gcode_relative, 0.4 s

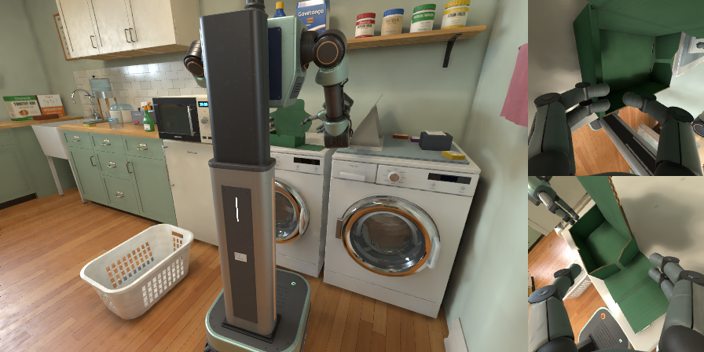R 580 -104 969, 38 71 -59, 65 -66 -37, 97, tips 0 -59 146, 12 54 147, -12 56 147. L 616 154 933, -6 -58 -81, -27 -78 57, 16, tips 0 17 130, 12 -16 130, -12 -15 130. Base. Camera -799 -339 1195, 88 33 -35, 35 -94 -3

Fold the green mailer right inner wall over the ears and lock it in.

T1 G91 G1 X22.0 Y3.2 Z6.3 A-5.2 B19.7 C-22.4 S68.8
T1 M100 (thumb) 0.0 9.6 0.2
T1 M100 (index) 0.0 -15.1 -12.4
T1 M100 (middle) 0.0 -14.4 -10.4
T2 G91 G1 X0.0 Y0.0 Z0.0 A0.0 B0.0 C0.0 S28.0
